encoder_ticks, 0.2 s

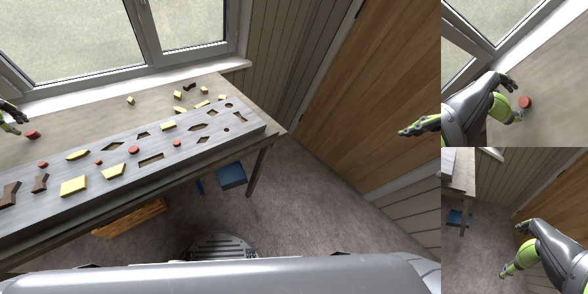R joints 115 113 -75 126 -90 91 -159, 278 -469 161, 1 0 -100, 99 -16 1, 96, tips 15 -12 123, 21 106 124, 4 106 125, -13 107 122, -28 104 102. L joints 107 74 -104 52 89 -58 5, 503 684 73, 0 0 -100, -89 -45 0, 52, tips 15 -13 124, 24 -80 125, 6 -80 126, -10 -40 66, -21 -39 59. Torso joints 242. Base. Head -2 51. Camera 95 -2 425, 63 -3 -78, -4 -100 0
3351,3335,1192,3485,1030,3083,243,96,15,-12,123,21,106,124,4,106,125,-13,107,122,-28,104,102,3261,2893,865,2643,3059,1393,2107,52,15,-13,124,24,-80,125,6,-80,126,-10,-40,66,-21,-39,59,242,0,0,2048,2022,2630

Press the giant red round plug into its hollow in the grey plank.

3351,3335,1192,3485,1030,3082,243,96,15,-12,123,21,106,124,4,106,125,-13,107,122,-28,104,102,3262,2893,865,2647,3056,1392,2112,52,15,-14,124,24,-80,125,6,-80,126,-10,-40,65,-21,-39,59,242,0,0,2048,2022,2630
